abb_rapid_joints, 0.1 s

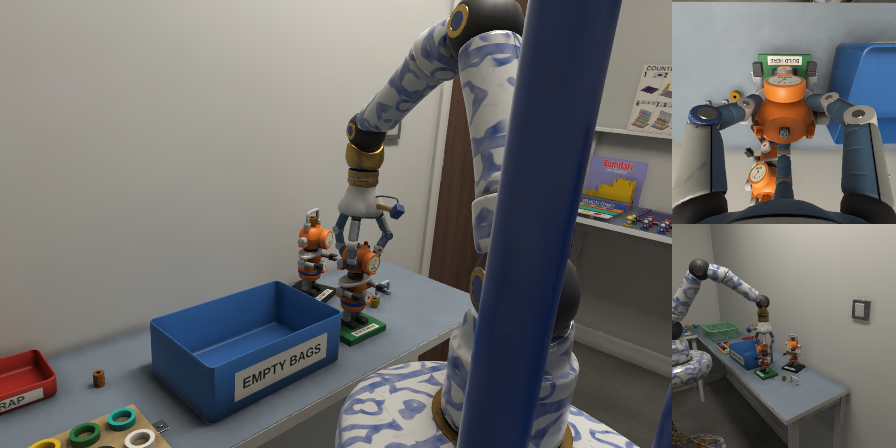R joints 21 28 18 100 -11 54 -77, 521 -63 964, 0 -1 -100, 21 98 -1, 54, tips 0 -36 146, 31 18 146, -29 17 146. Torso joints 538. Base. Camera -282 422 1305, 85 -45 -28, -46 -89 6
MoveAbsJ [21.4,28.0,17.9,100.0,-10.9,53.8,-76.7], vmax, fine, tool0;
g_MoveTo 54.2;
Set_thumb [0.0,-35.7,146.5];
Set_index [31.4,18.4,146.1];
Set_middle [-28.9,16.6,146.1];
Set_torso [537.6];
Set_base [0.0,0.0,0.0];

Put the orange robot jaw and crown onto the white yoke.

MoveAbsJ [21.3,28.5,17.8,100.4,-11.1,52.9,-76.5], vmax, fine, tool0;
g_MoveTo 39.7;
Set_thumb [0.0,-27.2,144.3];
Set_index [18.8,11.9,142.2];
Set_middle [-16.8,10.4,142.1];
Set_base [-0.1,0.0,0.0];
